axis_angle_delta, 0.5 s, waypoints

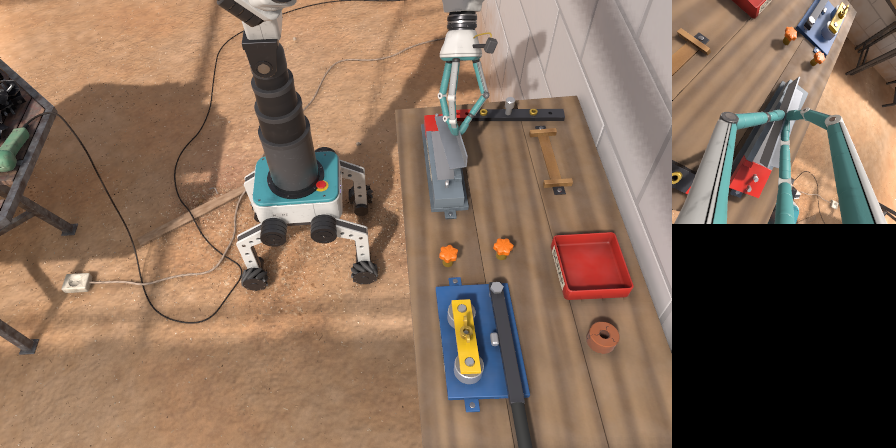R 463 -419 974, -7 -62 -79, -99 -5 12, 0, tips 0 -5 197, 3 4 198, -3 4 199. Base. Camera 294 -1316 1865, -8 60 -80, 99 0 -11

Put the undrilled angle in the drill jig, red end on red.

position: -1.5 1.2 -2.5; rotation: 0.06 0.15 -0.99 6.6; gripper: 7.9; thumb: 0.0 3.9 -2.2; index: -4.8 -3.0 -3.7; middle: 4.9 -3.0 -3.7
base: 0.0 0.1 0.0
